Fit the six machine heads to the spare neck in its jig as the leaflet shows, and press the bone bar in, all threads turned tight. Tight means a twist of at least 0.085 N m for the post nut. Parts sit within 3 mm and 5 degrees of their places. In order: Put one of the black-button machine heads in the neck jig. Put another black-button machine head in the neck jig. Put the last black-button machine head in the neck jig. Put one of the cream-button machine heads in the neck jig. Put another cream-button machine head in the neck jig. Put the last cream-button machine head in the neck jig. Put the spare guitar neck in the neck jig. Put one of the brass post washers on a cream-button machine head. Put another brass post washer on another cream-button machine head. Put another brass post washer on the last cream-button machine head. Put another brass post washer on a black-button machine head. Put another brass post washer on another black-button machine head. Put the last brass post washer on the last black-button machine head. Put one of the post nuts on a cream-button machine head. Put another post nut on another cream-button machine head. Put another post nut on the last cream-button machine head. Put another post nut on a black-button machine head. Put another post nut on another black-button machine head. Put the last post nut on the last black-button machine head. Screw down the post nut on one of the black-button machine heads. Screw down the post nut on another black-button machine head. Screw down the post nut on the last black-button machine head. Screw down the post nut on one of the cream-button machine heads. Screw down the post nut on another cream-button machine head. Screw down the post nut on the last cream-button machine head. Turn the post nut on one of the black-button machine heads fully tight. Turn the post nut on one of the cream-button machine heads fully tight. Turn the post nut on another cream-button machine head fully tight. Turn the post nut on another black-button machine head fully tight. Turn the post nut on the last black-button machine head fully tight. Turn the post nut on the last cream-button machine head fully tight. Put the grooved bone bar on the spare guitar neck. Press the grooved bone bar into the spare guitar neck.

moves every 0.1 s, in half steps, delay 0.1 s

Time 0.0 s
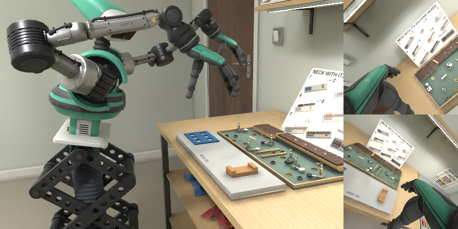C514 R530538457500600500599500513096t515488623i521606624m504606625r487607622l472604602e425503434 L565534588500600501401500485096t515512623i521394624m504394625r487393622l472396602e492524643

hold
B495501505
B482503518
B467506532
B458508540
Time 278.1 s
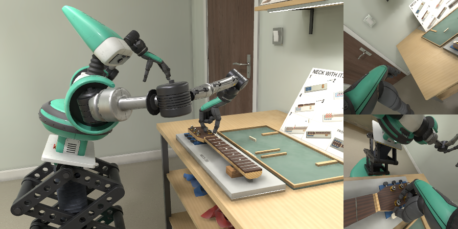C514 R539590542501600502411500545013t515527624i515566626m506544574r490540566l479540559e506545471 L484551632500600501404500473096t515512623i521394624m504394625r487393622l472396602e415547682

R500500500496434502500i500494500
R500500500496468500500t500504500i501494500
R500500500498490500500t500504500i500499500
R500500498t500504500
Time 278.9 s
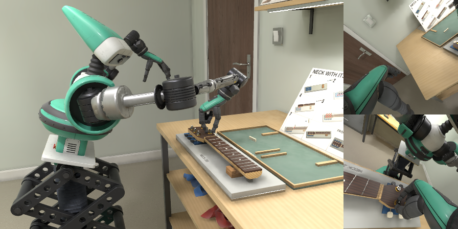C514 R538590542500600501401500515002t515534624i516558626m506544573r490540565l479540558e509543481 L484551633500600501404500473096t515512623i521394624m504394625r487393622l472396602e415547682

R502500498500588500500m500500497r500500497e475502433
R502500500500610500500i502485494m500500497r500500497l501501498
R502500500500620498500m500500497l501501498e450498404
R502500500502624498500m500500497r500500497l501501498
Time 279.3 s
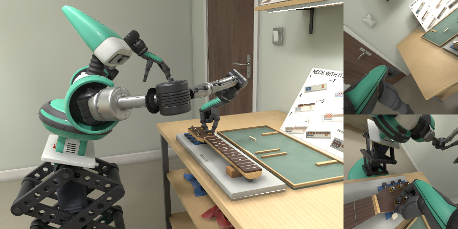C514 R538590542500600500426500567002t514534624i517558626m506544569r490540562l479540555e505544471 L484551633500600501404500473096t515512623i521394624m504394625r487393622l472396602e415547682

R502500498502624500500m500500497l500500498
R502500498502622500500m500500497r500501497l500500498e433494420
R502500500502616500500
R502500500502608498500t503514496m500500497r500501498l500501498
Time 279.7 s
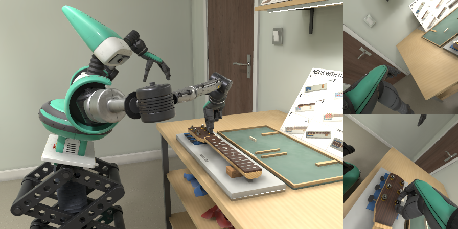C514 R539590542500600499499501600002t515534624i517558626m506544566r490541559l479541553e494543454 L484551633500600501404500473096t515512623i521394624m504394625r487393622l472396602e415547682

R502500500502602498500
R500500500502600498500t503514495m500501498r500501498
R500500500502600500500e494480499
R500500500502602500500
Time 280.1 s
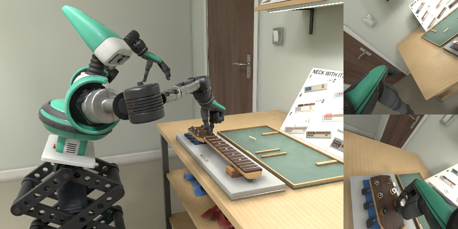C514 R539590542500600500565500576002t515534624i517557625m506545563r490542557l478542551e487542447 L484551632500600501404500473096t515512623i521394624m504394625r487393622l472396602e415547682

R502500500500604500500
R500500500498610500500e546458561
R500500500498618500500i501487496r499501500
R502500500498622500500e559448599
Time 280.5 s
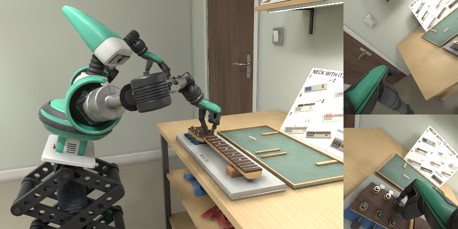C514 R539590542500600502599500514003t515533624i517557625m506545563r490542556l478542551e491536453 L484551632500600501404500473096t515512623i521394624m504394625r487393622l472396602e415547682

R502500500498624500500
R500500500498624500500e550470613
R500500500498622502500e540476610
R500500500496608502500e521462600
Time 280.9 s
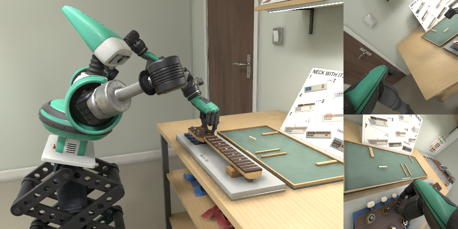C514 R539590542501600502569501428003t514533624i516556626m506545563r489543556l478542551e503527478 L484551633500600501404500473096t515512623i521394624m504394625r487393622l472396602e415548682

R500500500496588502500t505513496i502490496e506458580
R500500500498558502500t502505499i500496499
R500500500500528502500t501500500i500501500
R500500500500510502500t500499500i500501500
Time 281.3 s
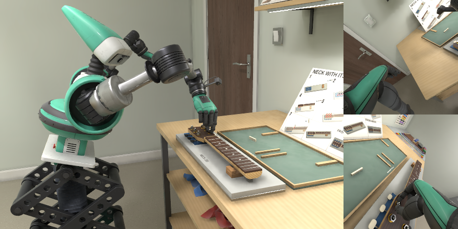C514 R539590542501600501532501405004t513532624i516557626m506545563r489543556l478542551e504522488 L484551633500600501404500473096t515512623i521394624m504394625r487393622l472396602e415547682

R500498500t501498500i500502500
R500488500t501498500i500503500e493484505
R500476500t501496500i499505500m500500501e485470506
R498472500500494500500t501495500i499508500m500501503r500498504l500499504e484470502
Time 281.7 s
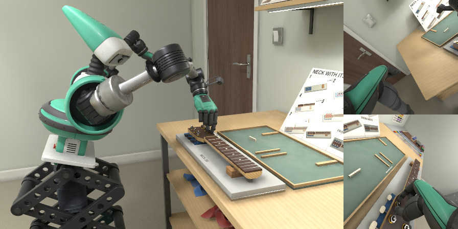C514 R539589542500600501531501405008t514529624i516559626m506545563r489543556l478542551e504521489 L484551633500600501404500473096t515512623i521394624m504394625r487393622l472396602e415547682

R498478500500484500500t501498500i499506500m500499506r500499504l500499503
R498488502500466500500t501501500m500497506r500499507l501498506
R497496504500446500500m500499506r500499505l501499504
R497498506500420500500m500501504r500499505l500500503
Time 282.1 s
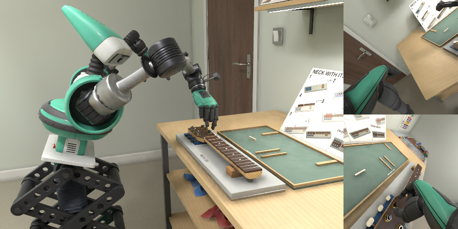C514 R539585542500600501551501414012t515527624i515566626m506543570r490541563l479539557e501517486 L484551633500600501404500473096t515512623i521394624m504394625r487393622l472396602e415547682

R497498506500400500500m500501503r500500502l500500502
R497500508500386500500m500500502r500500502
R495500509500380500500
R495500509500378500500m500500502e459544396
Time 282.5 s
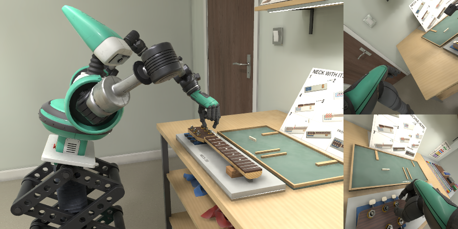C514 R538585544500600501592501461012t515528624i515566626m507544573r490540566l478539559e498519474 L484551633500600501404500473096t515512623i521394624m504394625r487393622l472396602e415547682

R495500509500378500500e456550403
R497498508502382500500e458552419
R497498508502388500500
R499500506502394500500
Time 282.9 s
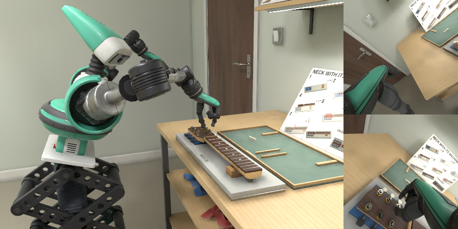C514 R538585545500600500591500542012t515528624i515566626m507544574r490540566l478539559e490528456 L484551632500600501404500473096t515512623i521394624m504394625r487393622l472396602e415547682

R499500508502398500500
R499500508502400502500
R499498508502398502500e525544509
R499498508502396502500e539546525 Le506506499
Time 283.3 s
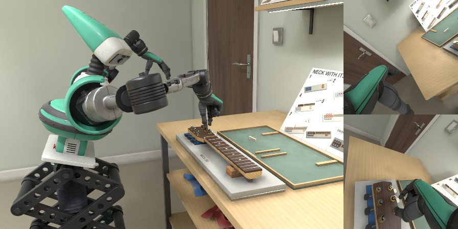C514 R537585547501600499542500591012t515528624i515566626m507544574r490540566l478539559e488536451 L484551632500600501404500473096t515512623i521394624m504394625r487393622l472396602e415547682

R499502508502390504500e550538544
R497498510502382502500e556516563
R495498511500378502500e563506585
R496500513500376502500e563506599
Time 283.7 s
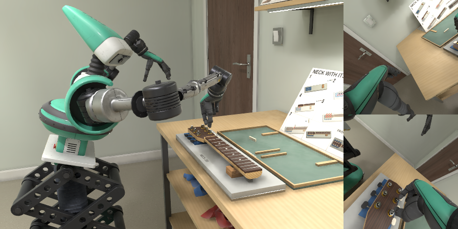C514 R537585548501600500457500590012t515528624i515566626m507544574r490540566l478539559e500543462 L484551632500600501404500473096t515512623i521394624m504394625r487393622l472396602e415548682

R498500512500382502500e555502604
R497500510498390502500e543496601
R497498506498410500500e531490587
R497498506498430500500
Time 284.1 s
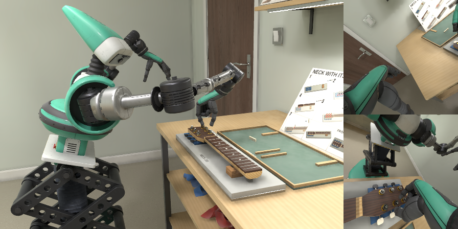C514 R536585550501600501410500543012t515528624i515566626m507544574r490540566l478539559e508543477 L484551633500600501404500473096t515512623i521394624m504394625r487393622l472396602e415547682

R497500504498456500500
R498502502498476500500
R500502500498490500500
hold
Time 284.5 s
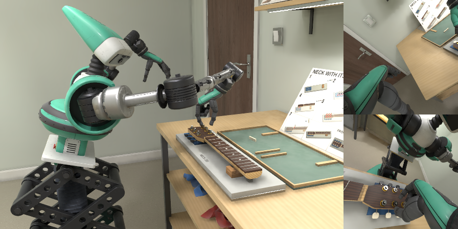C514 R536585551500600501401500516012t515528624i515566626m507544574r490540566l478539559e511543486 L484551633500600501404500473096t515512623i521394624m504394625r487393622l472396602e415548682

hold
R500502498
R500508498
R498516498
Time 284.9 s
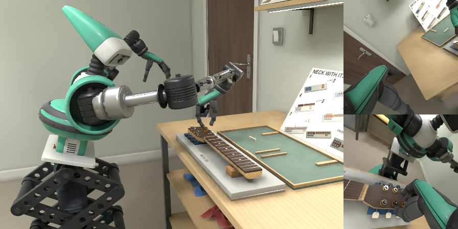C514 R536586551500600501401500516012t515528624i515566626m507544574r490540566l478539559e511543487 L484551633500600501404500473096t515512623i521394624m504394625r487393622l472396602e415548682

R498520500t500503500i500496500
R500518500t500505500i500494500
R500512500i500493500
R500506500t500504500i501493500
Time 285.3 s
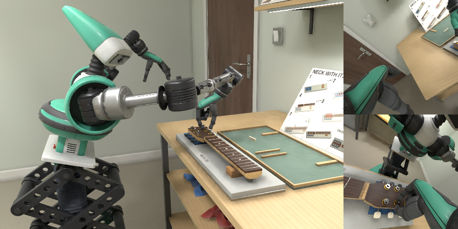C514 R536590551500600501401500516006t515532624i515561626m507544575r490540566l478539559e511545487 L484551633500600501404500473096t515512623i521394624m504394625r487393622l472396602e415548682

Rt500504500i500497500
Rt500504500i500499499
Rt500502499i501494498
Rt501506498i502488497m500500498r500500498l501500499
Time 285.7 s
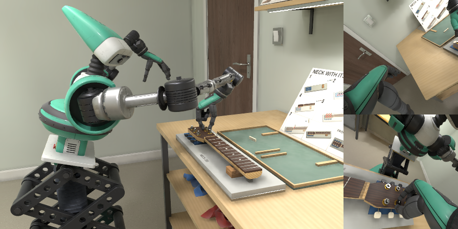C514 R536590551500600501401500516003t515534625i515560626m507544575r490540566l478539559e511545487 L484551633500600501404500473096t515512623i521394624m504394625r487393622l472396602e415548682

Rt501511496i503483495m500500497r500500497l501500497
Rt502514496i503482494m500500497
R500500498500514500500m500500497r500500497e497494488
R500500500500542500500m500500497r500500497l501501498
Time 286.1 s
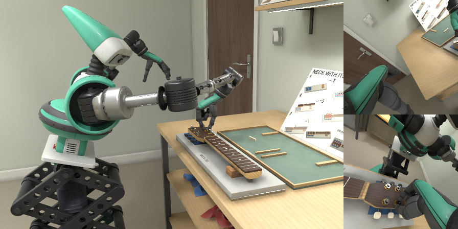C514 R536590551500600501401500516002t515534624i516558626m507544572r490540563l479539557e511545487 L484551633500600501404500473096t515512623i521394624m504394625r487393622l472396602e415548682

R502500500500572500500t502514495i503484494m500500497l501501498
R502500500502598500500m500500497r500500497l500500498e471498417
R502500498502614500500m500500497l500500498
R502500498502622500500m500500497r500501497l500500498e449492400
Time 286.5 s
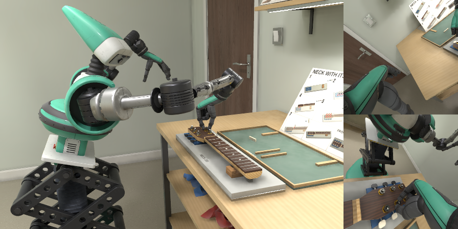C514 R536590551500600500430500571002t515534624i517558626m507544567r490540560l479540554e506544472 L484551633500600501404500473096t515512623i521394624m504394625r487393622l472396602e415548682

R502500500502622500500
R502500500502622500500m500500497r500501498l500501498
R502500500502616500500e448480436
R502500498502608500500
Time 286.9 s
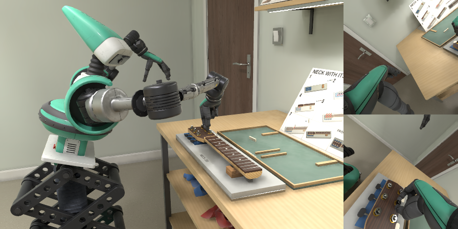C514 R536590551500600500504500600002t515534624i517557626m507544564r490541557l478541551e495542456 L484551632500600501404500473096t515512623i521394624m504394625r487393622l472396602e415548682

R500498500502600498500m500501499r500501499l500501499
R500500500502596498500
R500500500502596500500
R500500500500600500500t503514495i501485494r500501499
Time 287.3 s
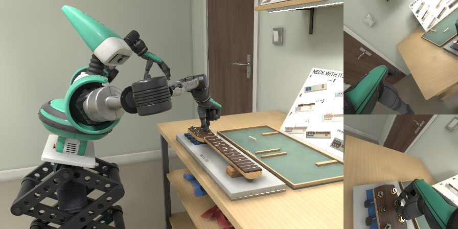C514 R537590551500600501559499580002t515534624i517557626m507545563r490542556l478542551e491538453 L484551633500600501404500473096t515512623i521394624m504394625r487393622l472396602e415547682

R500498500500610500500
R502498500500618500500
R502498500500620500500
R500498500498620500500
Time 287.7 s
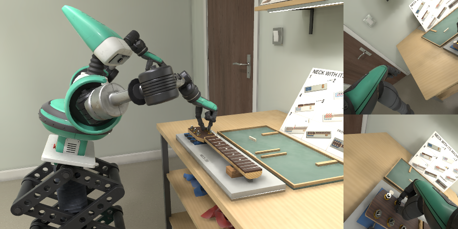C514 R537590551500600502600500508003t515533624i516556626m507545563r490543556l478542551e498531464 L484551632500600501404500473096t515512623i521394624m504394625r487393622l472396602e415547682

R500500500498622500500e541456618
R500498500498622500500
R500498498496622500500i502487496e524472610
R498500498496610502500e509466604
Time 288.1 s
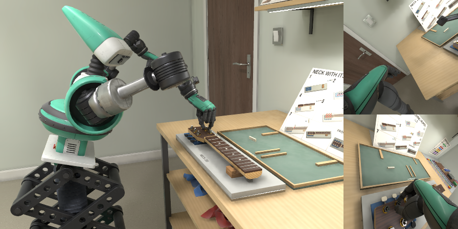C514 R537590551501600502580501439003t515533624i516556625m507545563r490543556l478542551e504526480 L484551633500600501404500473096t515512623i521394624m504394625r487393622l472396602e416548682

R498498498498592502500e493452586
R500498500500566500500t502508498i501494498
R500498500500536502500t501500500i500500499
R500500500498514502500t500499500i500501499
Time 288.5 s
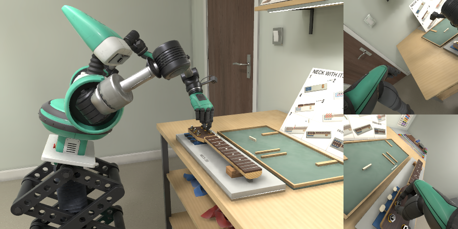C514 R536590551501600501534501406004t514532624i516557626m507545563r490543556l478542551e504519496 L484551633500600501404500473096t515512623i521394624m504394625r487393622l472396602e415547682

Rt501499500i500501500
R500498500500486500500t501499500i500502500e495492493
R498498500500458502500t501498500i500503500
R500498498500426502500t501494500i499508500m500498503r500500503l500498503
